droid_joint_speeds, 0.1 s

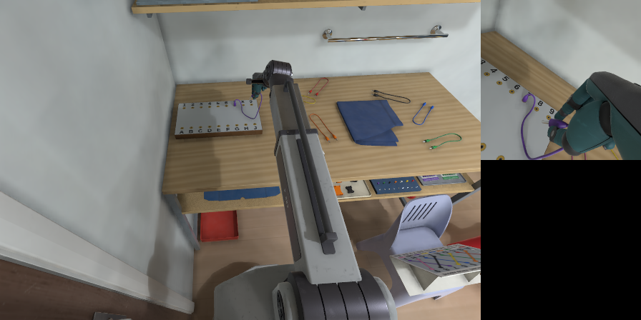R joints 1 95 156 13 -52 -7, 813 42 1006, 10 15 -98, 99 7 11, 0, tips 16 39 123, 16 62 122, 7 33 75, -8 30 69, -17 30 61. Torso joints 635. Base. Head -5 53. Camera 28 165 1606, 60 -5 -80, -8 -100 0

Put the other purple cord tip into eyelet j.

[-0.03, 0.04, 0.036, -0.38, -0.03, -0.43, 1.00, 0.000, 0.000, 0.000, 0.000, 0.000, 0.000, 0.000, 0.000, 0.000, 0.000, 0.000, 0.000, 0.000, 0.000, 0.000, 0.000, 0.000, 0.000, 0.00, 0.00, 0.00]
